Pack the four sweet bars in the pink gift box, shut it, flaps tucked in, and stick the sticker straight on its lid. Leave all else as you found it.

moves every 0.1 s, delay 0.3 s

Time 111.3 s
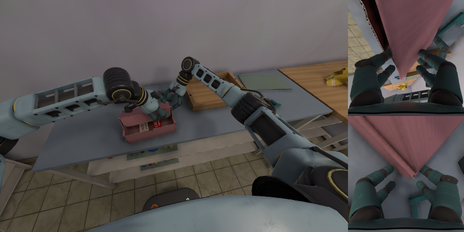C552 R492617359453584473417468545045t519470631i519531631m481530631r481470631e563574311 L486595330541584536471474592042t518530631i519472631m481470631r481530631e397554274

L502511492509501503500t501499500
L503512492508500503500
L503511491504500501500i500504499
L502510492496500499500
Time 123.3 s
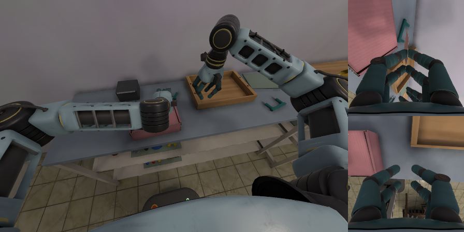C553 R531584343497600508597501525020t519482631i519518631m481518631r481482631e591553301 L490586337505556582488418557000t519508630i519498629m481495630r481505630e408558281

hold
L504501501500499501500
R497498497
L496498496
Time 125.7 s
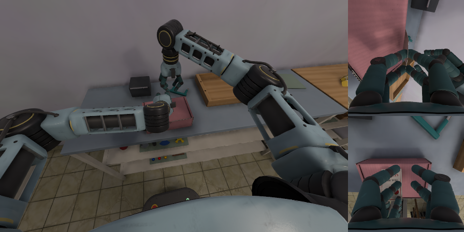C552 R494591362499600507598500521020t519482631i519518631m481518631r481482631e556553315 L490594342504556583478420555000t519508630i519498629m481495630r481505630e413563283

hold
hold
hold
R500504496 L501504495500501500500
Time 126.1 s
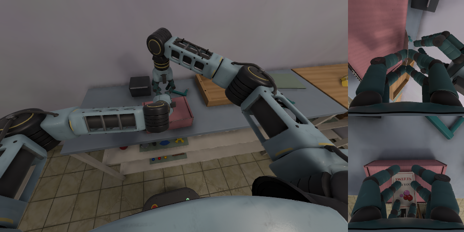C552 R487595360499600508598500521020t519482631i519518631m481518631r481482631e552554315 L490594342504556583478420555000t519508630i519498629m481495630r481505630e413563284

R501509493 L502509492500502500500
R501513491 L503512490500503500500
R502515490 L503513490500503500500
R502515491 L503513490500503500500
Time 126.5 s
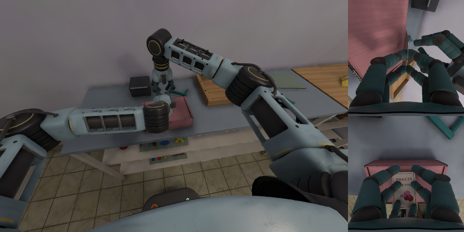C552 R487596360498600509598500521020t519482631i519518631m481518631r481482631e552554315 L490595341505556583478420555000t519508630i519498629m481495630r481505630e412563283

R502514491 L503512491500503500500
R501513492 L502508493i500527481m500534473
R501512494 L501504496
R501512495
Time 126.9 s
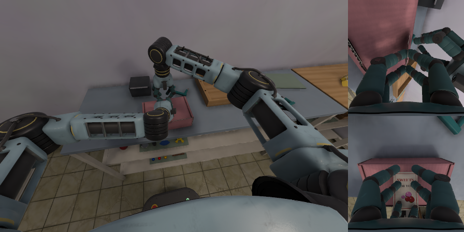C552 R487601357498600509598500521020t519482631i519518631m481518631r481482631e554557315 L491599338508556583480420556000t519508630i519498629m481495630r481505630e412566283

R501512496
R501511496
R501510497
R501510497
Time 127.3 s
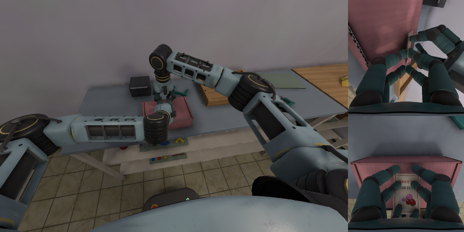C552 R487605355498600509598500521020t519482631i519518631m481518631r481482631e556559315 L492601337509556582481420556000t519508629i519498629m481495630r481505630e411567282

hold
Rr500499501
hold
Rm500501501
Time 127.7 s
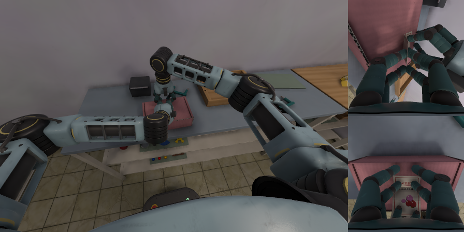C552 R488606355498600509598500521020t519482631i519518631m481518631r481483630e556561315 L492601337509556582481420556000t519507629i519498629m481495630r481505630e411567283

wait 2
Rr500498502
L501500501t500477486r500464469
Rm500501502
hold
Rr500497502
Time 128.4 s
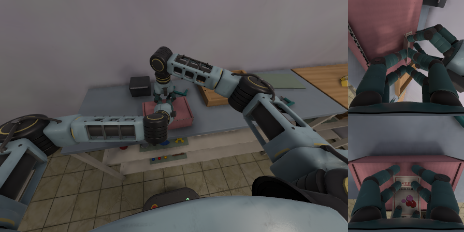C552 R488606355498600508598500521020t519482631i519518631m481518630r481483630e556561315 L492601337509556582481420556000t519507629i519498629m481495630r481505630e411567283

hold
Rr500497502
hold
Lt500506499i500501500m500499500r500498497
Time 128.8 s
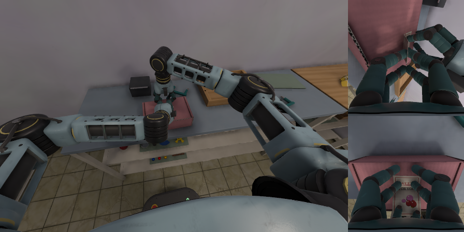C552 R488606355498600508598500521020t519482631i519518631m481518631r481483631e556561316 L492601338509556583481420556000t519508629i519498629m481495630r481505630e411567283

Lt500511498i500501500m500499500r500507499
Rr500496502 Lt500509496i500501500m500501500
Lt500509496i500499500m500501500r500506499
Rm500502502 Lt500512500i500499500r500509500
Lt500509503r500512502
Lt500504504m500499500r500513502
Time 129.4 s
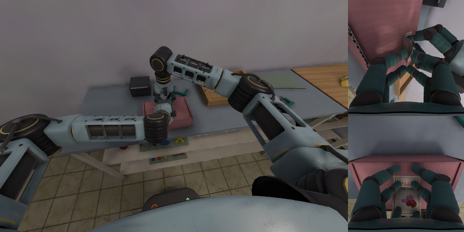C552 R488606355498600508598500521020t519482631i519518631m481518631r481483631e556561316 L492601338509556582481420556001t519516628i519498629m481495629r481509629e411567283

Rr500496502
hold
hold
Rm500503502 L501500497
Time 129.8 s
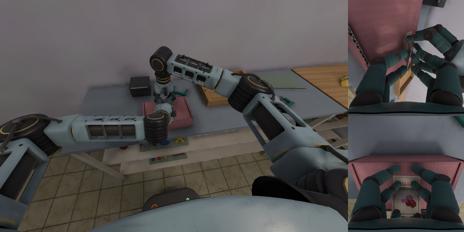C552 R488606355498600508598500521020t519482631i519518631m481517631r481482631e556561316 L492601338509556582481420556012t519526629i519497629m481496629r481520630e411567283

L502500493
L502500490
L503499489i500501500
Rm500504502r500495503 L503498489e502497501
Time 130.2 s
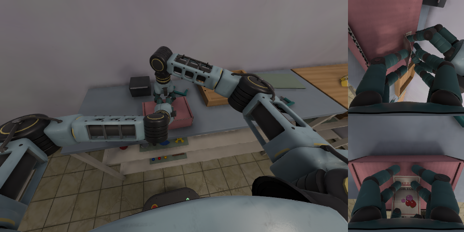C552 R488606355498600508598500521020t519482631i519518631m481517631r481482631e556561316 L492601337509556582481420556011t519525630i519497629m481496629r481525631e411567283

L504498488
L505497487
Rr500494502 L506498486e502493503
L506498487e504489504
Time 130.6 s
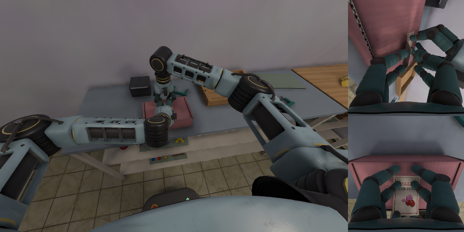C552 R488606354499600508598500522020t519482631i519518631m481518631r481483631e556560315 L492602334508556582481420557011t519525630i519497629m481491631r481525631e412567283

Rm500502501r500493502 L505498487e502489503
Rm500502501 L505497489e501492502
Rr500493502 Lt500501501e499498500
hold
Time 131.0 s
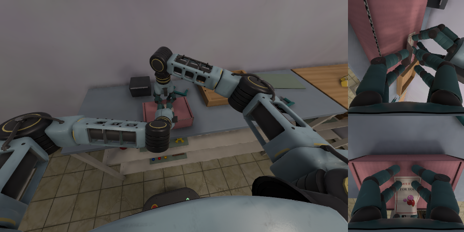C552 R488606354499600507598500522020t519482631i519518631m481519631r481483631e556561315 L493602331507556583481419556010t519525630i519498629m481490632r481525631e413565284

Rr500493502 Lt500502501r500501501
hold
Lr500501500
hold
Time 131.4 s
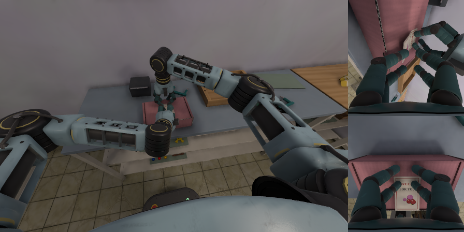C552 R487607355498600508598500521020t519482631i519518631m481518631r481483631e556561316 L494601329509556583481420556011t519526630i519498629m481495629r481525631e413564285

Rr500493502
hold
L499501501
hold
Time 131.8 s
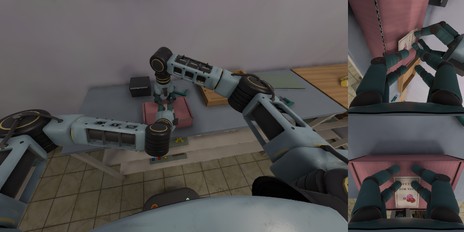C552 R488607355498600508598500521020t519482631i519518631m481518631r481482631e556561316 L494601329509556583481420556012t519527631i519498629m481495629r481526631e413564285

hold
Rr500492503
L500500500
hold
L502501495499500500500t500489500i500488502m500491501r500489500
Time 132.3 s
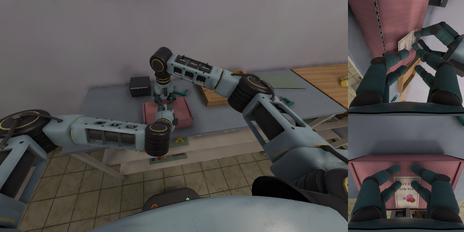C552 R488607355498600508598500521020t519482631i519518631m481518631r481482631e556561316 L493601329509556583481420556012t519527631i519498629m481495629r481526631e412564284

L506503485496500499500
L510507477494500499500t500489500m500492502r500489500e510498505
L512513474493500499500t500496498i500505497m500506497r500492497e514493507
R500508497 L510521478494500500500t500497500i500498500m500499500r500497500e513497506
R500505492501501500500 L506529487t500495498i500508497m500508497r500491497e509504503
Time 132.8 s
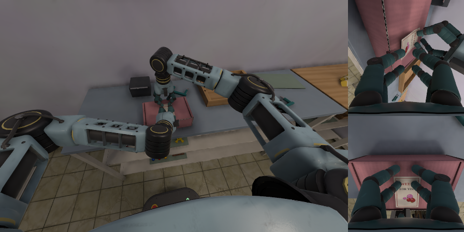C552 R488607355498600508598500521020t519482631i519518631m481518631r481482631e556561316 L495602326509558581480421558012t519518631i519489631m481488630r481519631e413565285

R502504484 L502532496t500489496i500514493m500514493r500484493e506502502
R503504477 L499528503t500502501i500497501m500497501r500502501e503497502
R505505472m500502502r500492502 L499518504t500503502i500492503m500492503r500505503
R506505471
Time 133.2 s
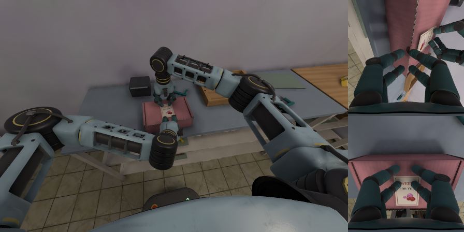C552 R488606353498600508598500521020t519482631i519518631m481518631r481482631e556561315 L498610319509562578480425563005t519512630i519491629m481491629r481511629e418564286

R506505472m500501501r500495501 L499504502t500504502
R505504474500500500500r500497501 L499502503t500505503m500498501
R504500481m500501500r500499500 Lr500501500
R503493492r500501500 Lt500506503
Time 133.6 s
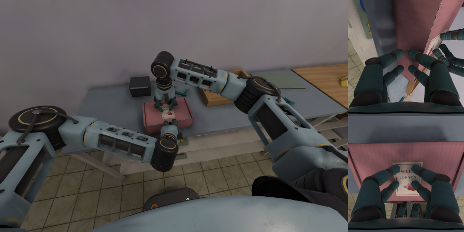C552 R489606345498600509598500521020t519482631i519518631m481519632r481477632e561562315 L498615320509562578480425563007t519511630i519488631m481487631r481513631e419564287

R500489510m500501500r500503500 Lt500506502
R497490529m500500499r500505499 Lt500504501
R496494540m500499499r500505499e482489503 Lt500503500
R495498543
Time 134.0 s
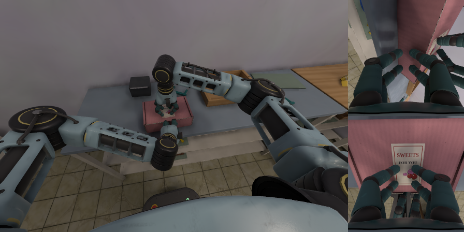C552 R491606339498600509598500521020t519482631i519518631m481519632r481476633e565563314 L498616321509563577480425563011t519514632i519486631m481486631r481514631e419564286

R496503535r500503499
R498510521 Lt500501500
R500512505
R502509491 Lt499500500
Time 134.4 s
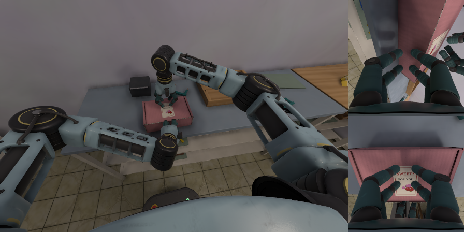C552 R489604351498600508598500520020t519482631i519518631m481519631r481480632e559560315 L498616320509563577480425563013t519516632i519486631m481486631r481514631e419564286

R504505483 Lt500499500
R505504478
R505504477r500499500 Lt500498500
R505504477
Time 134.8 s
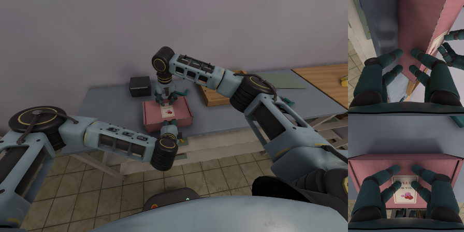C552 R489607354498600508598500520020t519482631i519518631m481518631r481483631e558561315 L498616320509563577480425563013t518516632i519486631m481486631r481514631e419564286

R504504477r500498501
R505504476m500502501
R505504477r500497501
R505504478
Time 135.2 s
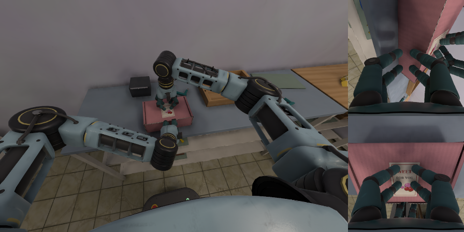C552 R491607347498600509598500520020t519482631i519518631m481517630r481483630e562562315 L498616321509563577480425563012t518514632i519486631m481486631r481514631e419564286

R504504482m500503502e507501499
Rr500497501
hold
Rm500504502
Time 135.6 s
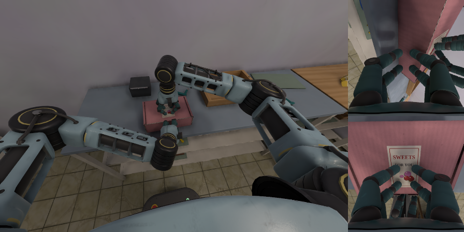C552 R492607341498600509598501520020t519482631i519518631m481517630r481483631e566564314 L498616321509563577480425563011t518514632i519486631m481486631r481514631e419564286

hold
Rm500505502r500497502
hold
Rm500506502
L500499498
hold
Rm500506502
Rr500496501
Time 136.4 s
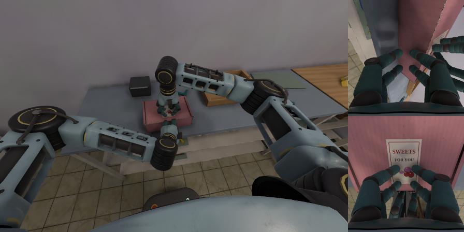C552 R493607338498600508598500520020t519482631i519518631m481517631r481483631e567563314 L498616321509563577480425563011t518514632i519486631m481486631r481514631e419564286

hold
Rm500507502
hold
R500502498t500495500i500506500m500513501r500490501 L501498498t500505499i500495500m500495500r500505500
R500495499t500483500i500518500m500528500r500475500 L502492492t500517499i500483500m500483500r500517500
R501486502t500481500i500519500m500534499r500469499 L501485486t500523500i500476500m500477500r500523500
R507473507m500528497 L489478483497501499500i500480500m500480500
R516465511m500505499r500494499 L473473485493502499500
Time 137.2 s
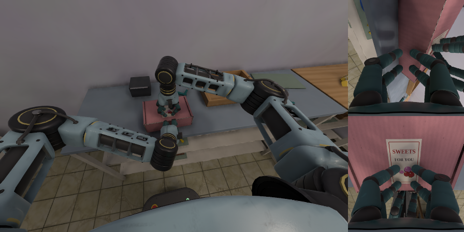C552 R493607338498600508598500520022t519481631i519519631m481518631r481482631e567563314 L498616320509563577480425563013t518515631i519486631m481485631r481515631e419564286

R531465512m500494500r500504500 L454473491488504499500
R546470512m500490501r500507500 L441474498485504499500e430471460
R558476510r500505500e544489488 L434475501484505499500
R566480509i500501500m500496500r500503500 L433475502483505499500r500501500
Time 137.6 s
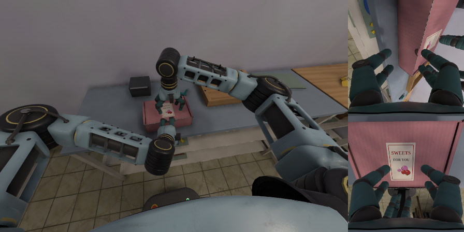C552 R495600340498600509598501520058t519463631i519536631m481548630r481454631e568560314 L494609315511565575480427566056t518537632i519464631m481464631r481535631e414561285

R569483507 L432474502483505499500
R570485506 L433475503483505498500
R567486506 L435475503484504498500
R562486506 L440477503485504498500
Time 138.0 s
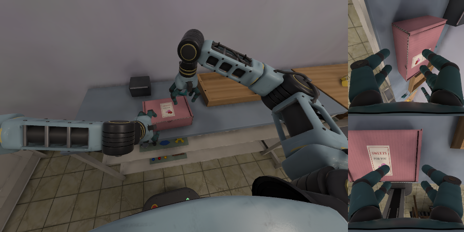C552 R513591345497600509598501521059t519462631i519537631m481539631r481461631e582556310 L474601315515578561484441579059t518538631i519462631m481462631r481537631e390551268

R550489505 L451481502488503498500
R536492504 L464486501491503499500
R521495502 L479492500
hold
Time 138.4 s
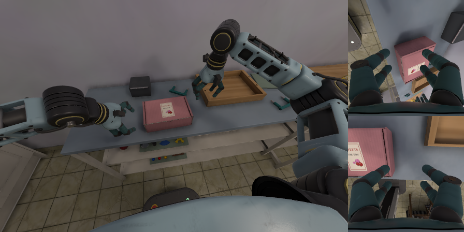C552 R536586347497600509598501521060t519462631i519538631m481538631r481462631e598555302 L451593316520587544488457590059t518538631i519462631m481462631r481538631e377547248

hold
hold
hold
hold
